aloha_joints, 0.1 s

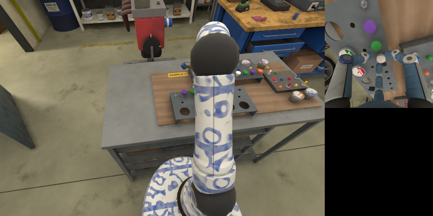R joints -3 33 -25 89 16 62 21, 545 -125 981, 0 1 -100, 68 -74 -1, 30, tips 0 -22 144, 21 12 145, -20 12 145. Torso joints 526. Base. Camera 13 140 1542, 60 -9 -80, -14 -99 0
[-0.056, 0.568, -0.443, 1.549, 0.273, 1.088, 0.374, 0.21, 0.000, -0.022, 0.144, 0.021, 0.012, 0.145, -0.020, 0.012, 0.145, 0.526, 0.000, 0.000, 0.000]

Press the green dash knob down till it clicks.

[-0.096, 0.558, -0.436, 1.571, 0.267, 1.075, 0.412, 0.25, 0.000, -0.025, 0.146, 0.022, 0.013, 0.146, -0.022, 0.013, 0.146, 0.526, 0.000, 0.000, 0.000]
